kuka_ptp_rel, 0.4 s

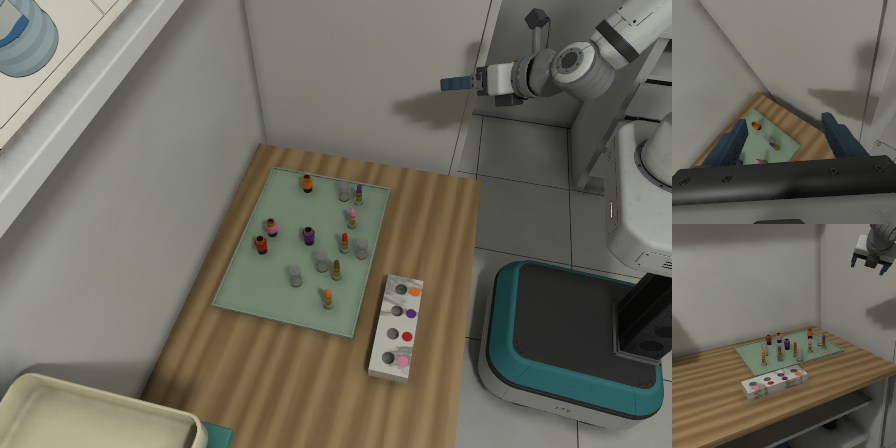R joints -30 5 136 -88 46 -28, 510 76 1114, 72 -42 -55, -64 -71 -30, 83. Torso joints 536. Camera 513 875 1713, 18 -57 -80, -96 -28 -1

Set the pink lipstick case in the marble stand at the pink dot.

PTP_REL {A1 0.74, A2 12.04, A3 -9.53, A4 -4.67, A5 -6.23, A6 -4.56}
GRIP(39.1)
